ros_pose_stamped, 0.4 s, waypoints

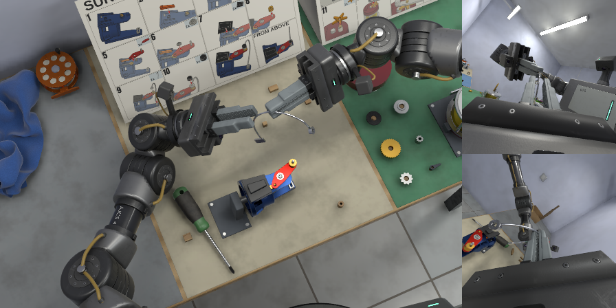R 540 -27 277, -21 97 -9, 39 17 91, 3. L 552 17 249, -35 -77 53, -78 56 30, 16. Base. Camera 152 192 1372, 29 -10 -95, -36 -93 -1
right_pose: {position: {x: 0.5404, y: -0.0272, z: 0.2773}, orientation: {x: -0.082, y: -0.734, z: -0.640, w: 0.212}}
right_gripper: {position: 0.0032}
left_pose: {position: {x: 0.5523, y: 0.0171, z: 0.2485}, orientation: {x: 0.331, y: -0.356, z: 0.335, w: 0.807}}
left_gripper: {position: 0.0159}
base: {forward: 0.0000, left: 0.0000, turn_left: 0.000}

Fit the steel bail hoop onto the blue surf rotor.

right_pose: {position: {x: 0.5404, y: -0.0274, z: 0.2775}, orientation: {x: -0.082, y: -0.734, z: -0.640, w: 0.212}}
right_gripper: {position: 0.0005}
left_pose: {position: {x: 0.5565, y: 0.0272, z: 0.2413}, orientation: {x: 0.331, y: -0.357, z: 0.334, w: 0.807}}
